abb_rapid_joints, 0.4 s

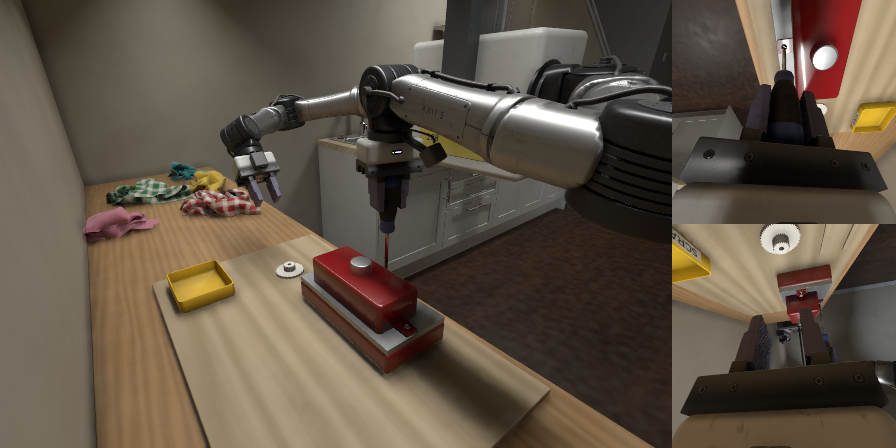R joints 70 66 -78 114 112 -59 -52, 456 -228 175, 0 67 -74, -100 0 0, 34. L joints 84 31 -78 128 92 -100 -11, 369 82 231, 0 0 -100, 95 -30 0, 29. Torso joints 377. Base. Camera 750 484 427, -52 -76 -40, -82 57 -3
T_ROB_R: MoveAbsJ [70.3,65.7,-77.6,114.0,112.0,-58.6,-51.9], vmax, fine, tool0;
T_ROB_R: g_MoveTo 33.9;
T_ROB_L: MoveAbsJ [84.2,31.4,-78.4,128.4,91.5,-99.8,-10.8], vmax, fine, tool0;
T_ROB_L: g_MoveTo 28.8;
Set_torso [377.0];
Set_base [0.0,0.0,0.0];

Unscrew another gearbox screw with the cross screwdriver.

T_ROB_R: MoveAbsJ [70.1,65.7,-77.7,113.9,111.9,-58.5,-52.0], vmax, fine, tool0;
T_ROB_L: MoveAbsJ [83.8,31.5,-78.8,128.4,90.6,-99.5,46.3], vmax, fine, tool0;
T_ROB_L: g_MoveTo 0.3;
Set_torso [379.0];
